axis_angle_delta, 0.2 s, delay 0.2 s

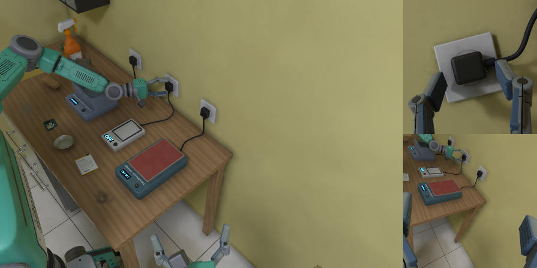R 372 -317 408, 44 86 -27, 90 -42 12, 116. L 688 417 131, 97 -23 -9, -8 3 -100, 62. Base. Camera 225 -530 965, 40 55 -73, 85 -53 6

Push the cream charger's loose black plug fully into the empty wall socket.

right position: 0.0 0.0 0.0
left position: -4.9 0.0 2.0
base: 0.0 0.0 0.0
